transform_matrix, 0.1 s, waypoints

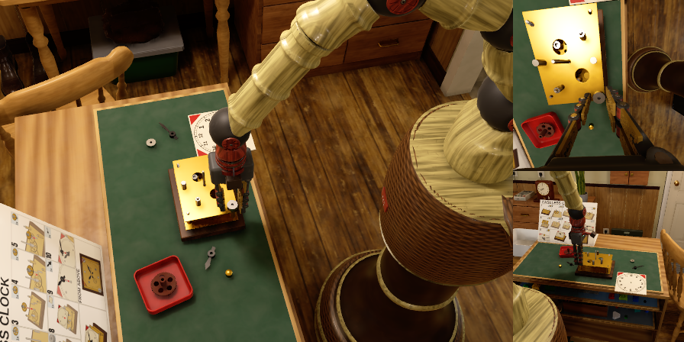R 581 42 108, 0 0 -100, -98 -18 0, 32. Base. Camera 556 718 1220, -3 -57 -82, -100 1 3
matrix: 0.180 -0.984 -0.002 0.581 -0.984 -0.180 0.002 0.042 -0.002 0.001 -1.000 0.108; gripper: 0.032
base: 0.000 0.000 0.000

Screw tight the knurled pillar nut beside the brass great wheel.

matrix: 0.803 -0.596 -0.005 0.581 -0.596 -0.803 0.000 0.042 -0.004 0.003 -1.000 0.107; gripper: 0.016
base: 0.000 -0.001 0.000
